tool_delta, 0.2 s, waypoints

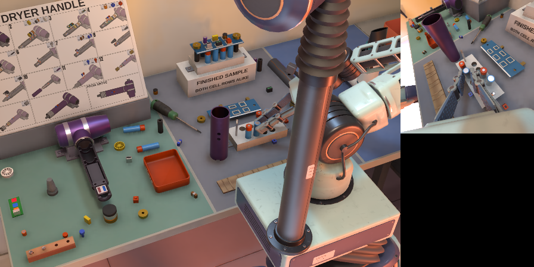R 174 1057 1167, -71 70 -4, -6 0 100, 18. Base. Camera 1125, 0 68 73, 100 0 0

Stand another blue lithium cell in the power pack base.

R499500500500500500511 B500500500
